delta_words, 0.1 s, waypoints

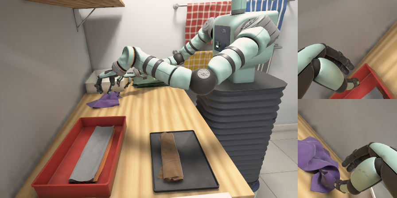R -196 398 1063, -48 87 -11, -85 -50 -20, 29, tips 12 19 104, 18 60 106, 3 60 106. L -208 285 704, -23 97 0, 97 23 -5, 18, tips 12 -24 104, 18 -54 105, 3 -55 105. Base. Camera 1258, -2 43 90, 100 5 0

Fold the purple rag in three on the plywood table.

R left 1 down 2 near 1 ccw 1 close 2t501501500i500498499m501498499 L up 1 tipaway 1 ccw 1 open 1t500500500i500500500m500500500 B500500500
